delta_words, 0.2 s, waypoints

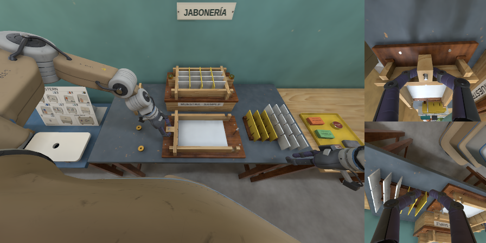R 431 472 140, -12 94 32, -94 0 -35, 16, tips 0 -16 146, 0 16 147. L -66 538 297, 38 92 0, 1 0 100, 23, tips 0 20 145, 0 -20 145. Base. Head 15 57. Camera 605, 0 84 54, 100 0 0

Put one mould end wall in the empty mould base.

R right 0 tipaway 0 close 1t500500500i500500500 L down 6 away 1 tipright 2 close 15t500475489i500537480
